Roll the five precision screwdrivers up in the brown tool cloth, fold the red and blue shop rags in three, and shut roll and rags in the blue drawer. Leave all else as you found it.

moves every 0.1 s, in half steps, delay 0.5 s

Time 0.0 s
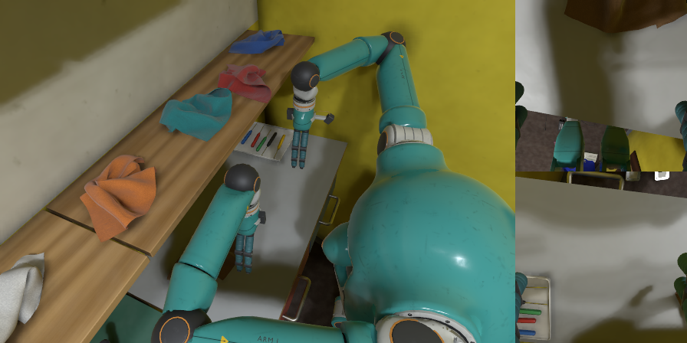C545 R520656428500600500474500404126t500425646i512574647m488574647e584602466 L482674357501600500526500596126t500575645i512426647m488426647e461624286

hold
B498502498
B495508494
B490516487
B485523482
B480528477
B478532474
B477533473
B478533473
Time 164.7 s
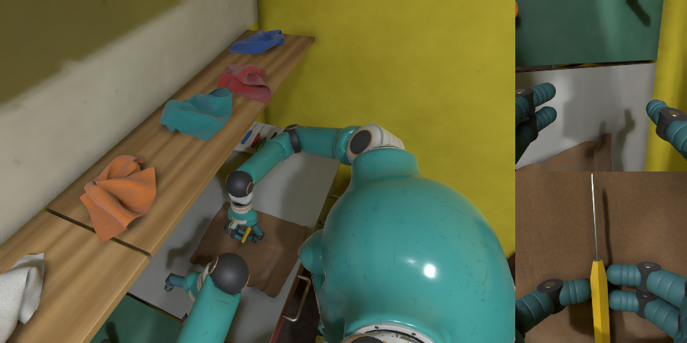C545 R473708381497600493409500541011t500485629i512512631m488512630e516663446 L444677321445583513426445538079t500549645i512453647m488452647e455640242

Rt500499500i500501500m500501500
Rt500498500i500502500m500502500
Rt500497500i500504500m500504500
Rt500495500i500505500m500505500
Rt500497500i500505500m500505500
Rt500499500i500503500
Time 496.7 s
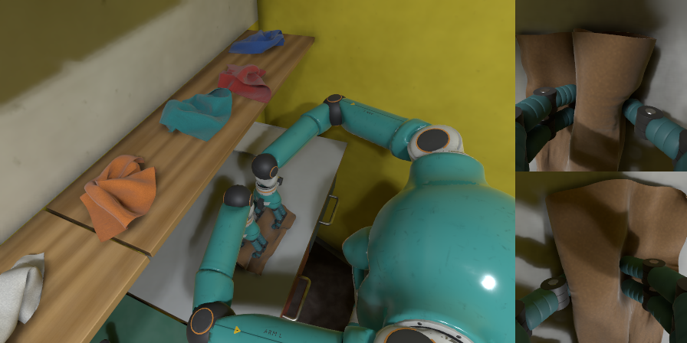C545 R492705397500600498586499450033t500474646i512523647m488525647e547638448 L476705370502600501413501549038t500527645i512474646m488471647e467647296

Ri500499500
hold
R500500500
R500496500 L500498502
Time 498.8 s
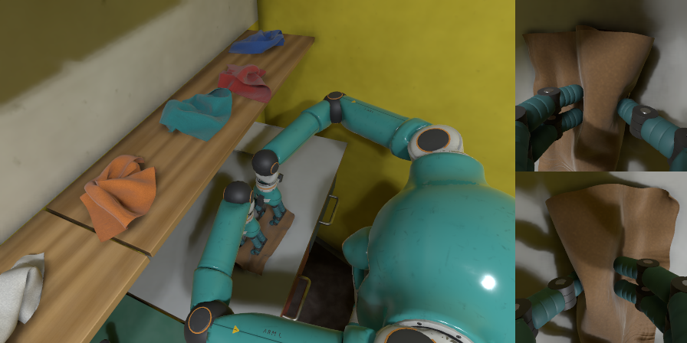C545 R491701397499600498586500450020t500481645i512518646m488518646e547636448 L476701371501600502413500549029t500523645i512477646m488477646e466645296

hold
R500504500e500494500 L500502500
R500506500498500498500 L500506500498500498500
hold
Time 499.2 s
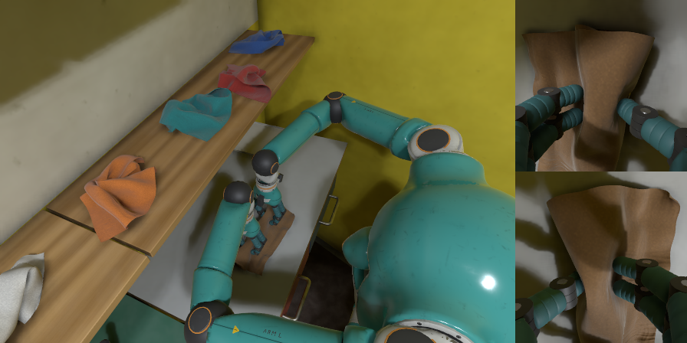C545 R491701397499600498586500450019t500482645i512518646m488518646e547636448 L476701371501600502413500549028t500523645i512477646m488477647e466645296

hold
hold
hold
hold
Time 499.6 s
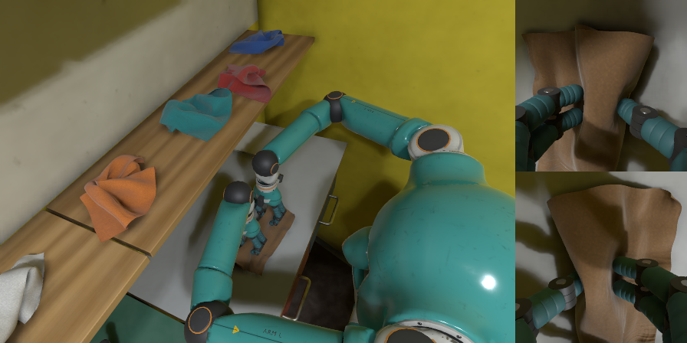C545 R492702397499600498586500450019t500481645i512518646m488518646e547636448 L476701371501600501413500549028t500523645i512477646m488477647e466645296

Rt500503499i500497499m500497499 Lt500496499i500503499m500503499
Rt500505499i500496499m500496499 Lt500494499i500505499m500505499
hold
Rt500504499 Lt500496499i500504499m500504499
Ri500497500m500497500 Lt500496499i500503499m500504499
Rt500503500 Li500503499
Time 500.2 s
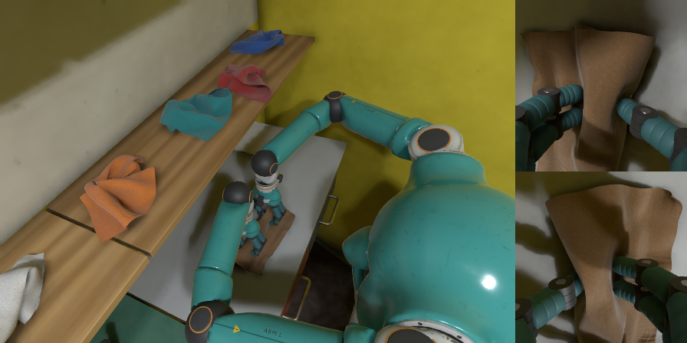C545 R492702397500600498586499450020t500481645i512518646m488518646e547636448 L476702371502600501413501549028t500523645i512477646m488477647e467645296

Rt500502500 Li500502500
Rt500503499i500497499m500497499 Lt500498500i500502500m500502500
Rt500503499
Lt500498500i500502500m500502500
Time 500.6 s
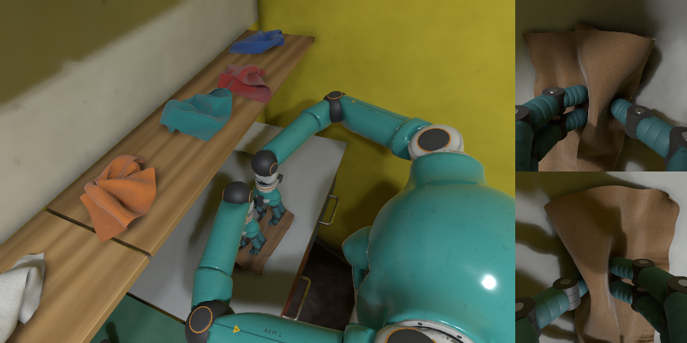C545 R492702397500600498586499450012t500486644i512515645m488514645e547636448 L476702371502600501413501549018t500517644i512482645m488482646e467645296

Lm500502500
Ri500499500m500499500 Lt500498500i500502500
Li500502500m500502500
Ri500499500m500499500 Lt500498500
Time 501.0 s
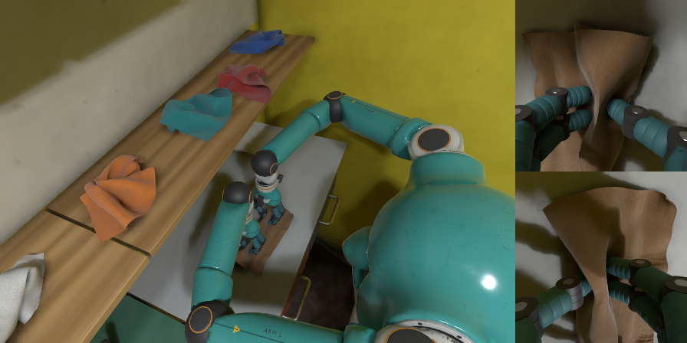C545 R492702397500600498586499450007t500488644i512512645m488512645e547636448 L476702371502600501413501549013t500514643i512484645m488485645e467645296

Rt500501500 Li500502500m500502500
Ri500499500m500499500 Lt500498500i500502500m500502500
hold
Rt500501500i500499500m500498500 Lt500498500i500502500m500502500
Li500502500
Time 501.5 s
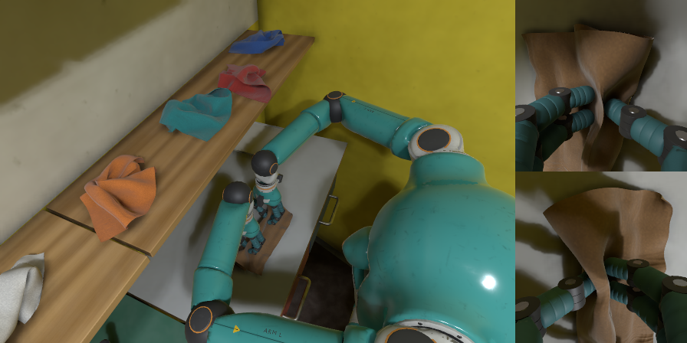C545 R492702397500600498586499450003t500490643i512510645m488510645e547636448 L476702371502600501413501549007t500511644i512487645m488488645e467645296

Rt500502500i500499500 Lt500498500i500502500m500502500
Lt500498499i500502500
Ri500498500m500498500 Lt500498499i500502500m500502500
Rt500502499 Li500502500
Lt500498500
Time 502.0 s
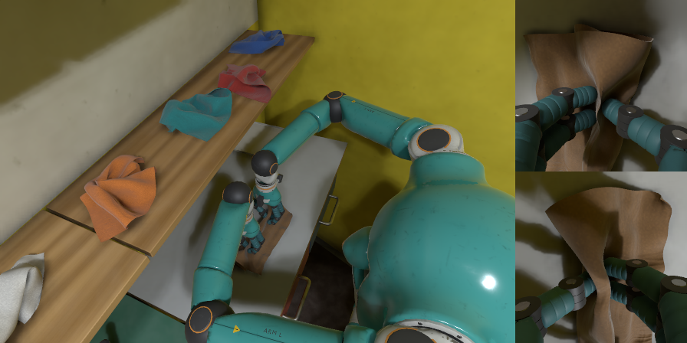C545 R492702397500600498586499450002t500491643i512509645m488510645e547636448 L476702371502600501413501549003t500509644i512489645m488490645e467645296

Ri500498500m500498499 Lm500502500
Rt500502499 Li500502499m500502499
Lt500497499
Li500503499m500502499
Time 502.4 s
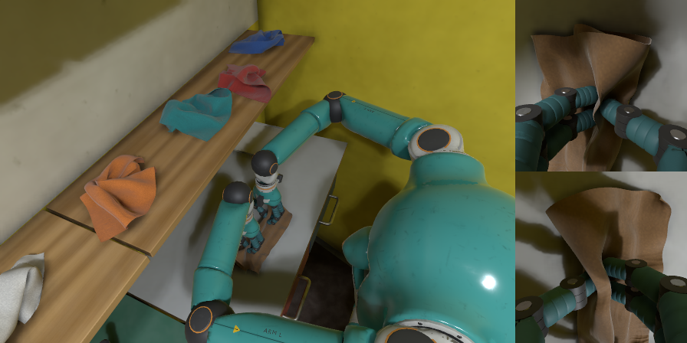C545 R491702397500600498586499450000t500492644i512509645m488509645e547636448 L476702371502600501413501549000t500508643i512491645m488491645e467645296

Rm500498500
hold
R500498500 L500498500
R500494500t500503499 L500494500
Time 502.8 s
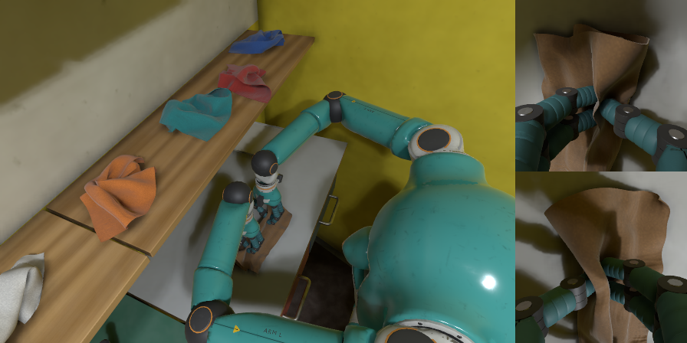C545 R492702397500600498586499450000t500492643i512507645m488508645e547636448 L476702371502600501413501549000t500507644i512491645m488492646e467645296

R500488500 L500488500
R500486500m500498499 L500486500
R500486500 L500486500502500500500
R500486500502500502500 L500484500
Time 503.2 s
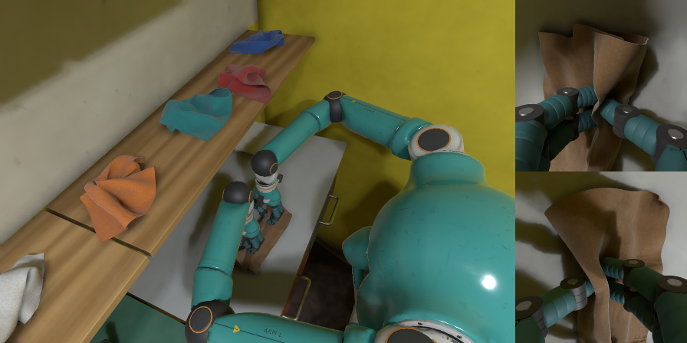C545 R492702397500600498586499450000t500492643i512507645m488508645e547636448 L476702371502600501413501549000t500507644i512492645m488492645e467645296

R500484500i500498499 L500484500
R500484500 L500486500500500502500
R500488500 L500490500
R500494500 L500492500
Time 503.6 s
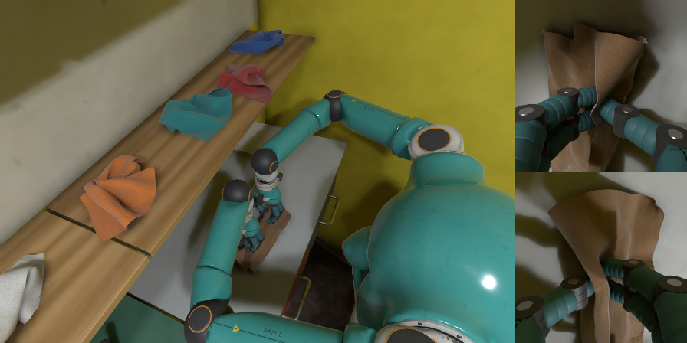C545 R492700397500600498586499450000t500492643i512507645m488508646e547635448 L476700371502600501413501549000t500507644i512492645m488492645e466644296

R500496500
R500498500
hold
hold
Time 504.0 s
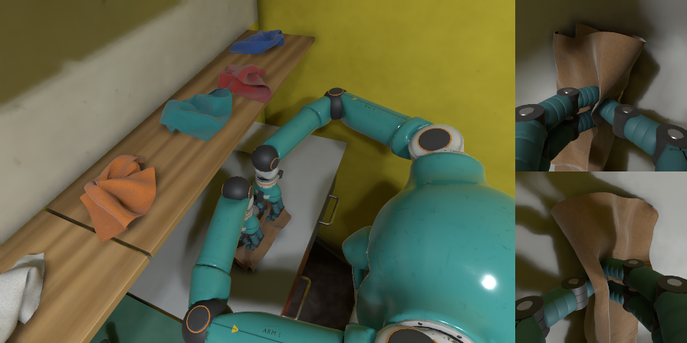C545 R491697397499600498586500450000t500493643i512507645m488507645e547633448 L476697371501600502413500549000t500507644i512492645m488492645e466642296

hold
hold
hold
hold
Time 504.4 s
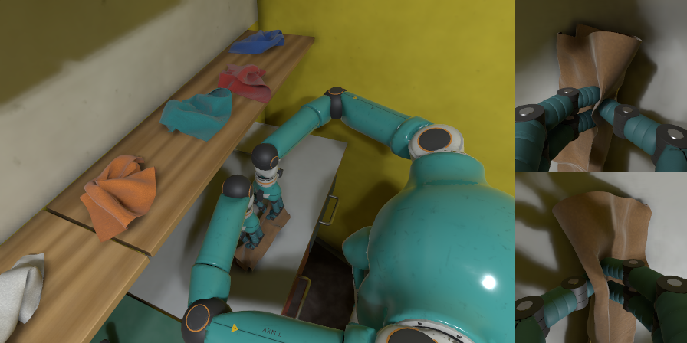C545 R491695397499600498586500450000t500493643i512507645m488507645e547633448 L476696371501600502413500549000t500507644i512492645m488492645e466642296

hold
hold
hold
R500496500500500502500 L500496500502500502500
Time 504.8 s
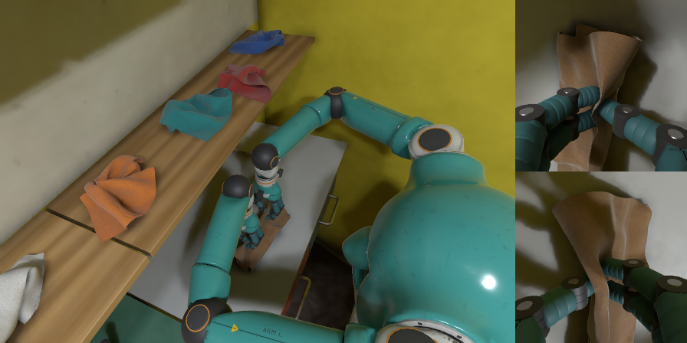C545 R491696397499600498586500450000t500493643i512507645m488507645e547633448 L476696371501600502413500549000t500507644i512492645m488492645e466642296

R500492500501500504500 L500492500
R502488500503500505500 L500488500503500505500
R502486500505500507500 L500486498505500507500
R500484498505500507500 L500484498505500509500
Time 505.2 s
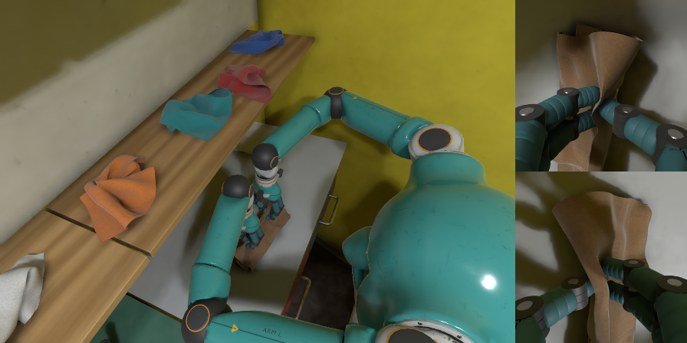C545 R491696397499600498586500450000t500493643i512507645m488507645e547633448 L476696371501600502413500549000t500507644i512492645m488492645e466642296

R500484500505500507500 L502484500503500509500
R502488500503500507500 L502486500503500507500
R502492500 L500490500503500505500
R500496500502500502500
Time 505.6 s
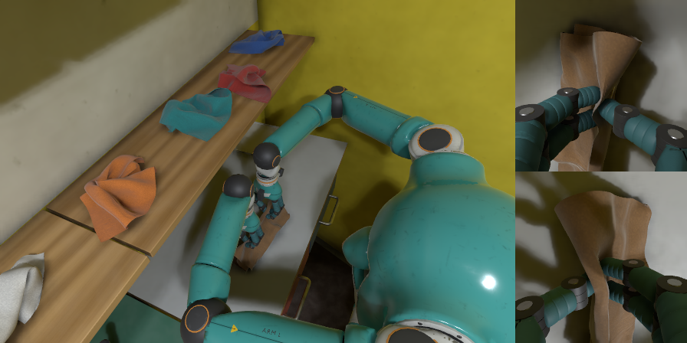C545 R491694397496600500586503450000t500492643i512507645m488507645e548632449 L476694371499600503413498549000t500507644i512492645m488492645e466641295

hold
hold
hold
hold
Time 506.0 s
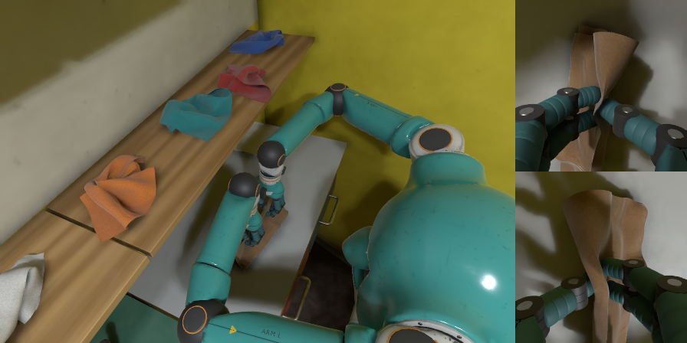C545 R492691397491600503586509450000t500492643i512507645m488508645e548630449 L477691371493600506413491549000t500507644i512492645m488492645e465639295

hold
hold
hold
hold
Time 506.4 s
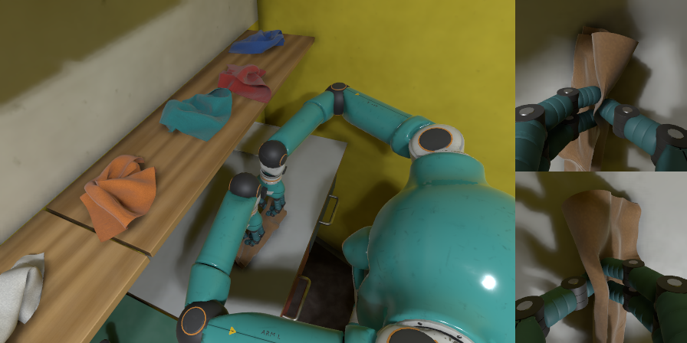C545 R492691397490599504586510450000t500492643i512507645m488508645e548630449 L476691371492599507413490548000t500507644i512492645m488492645e465639294

R500496498 L500496500
R502494498 L502492500
R502492500 L502490500
R502490500 L502492498
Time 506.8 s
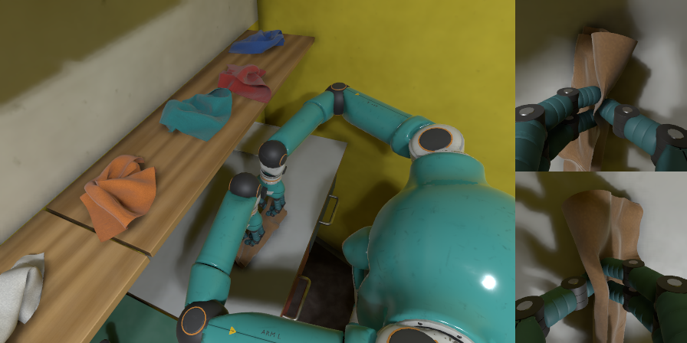C545 R492691397490599504586510450000t500492643i512507645m488508645e548630449 L476691371492599507413490548000t500507644i512492645m488492645e465639294

R500490498 L500492498
R500492498 L500492498
R502496500
hold
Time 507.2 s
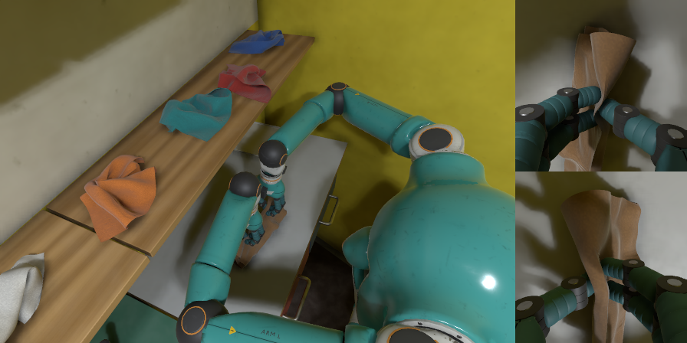C545 R492690396490599504586510450000t500492643i512507645m488508645e548629449 L477690371493599507413490548000t500507644i512492645m488492645e465639294

hold
R500500500
hold
hold
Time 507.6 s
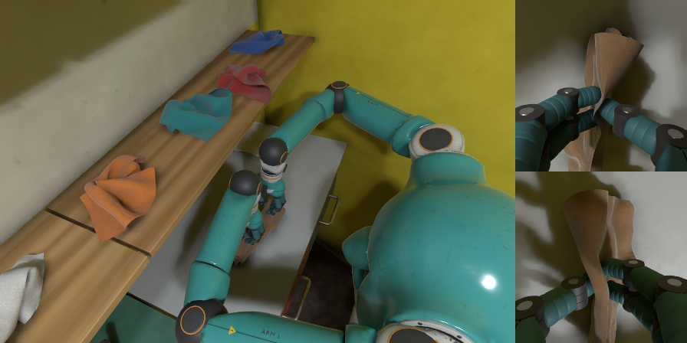C545 R492688396490599503586510450000t500492643i512507645m488508645e548629449 L477688370493599507413490548000t500507644i512493645m488492645e465638294

hold
hold
hold
hold
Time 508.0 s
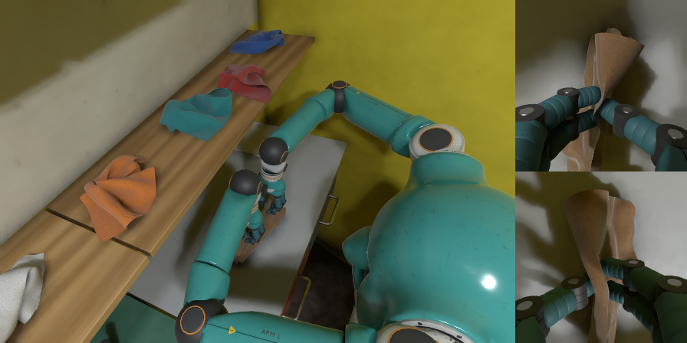C545 R492688396490599503586510450000t500492643i512507645m488508645e549628450 L477688370493599507413490548000t500507644i512493645m488492645e465638294

hold
Re500486500
Re498462500
Re496442497
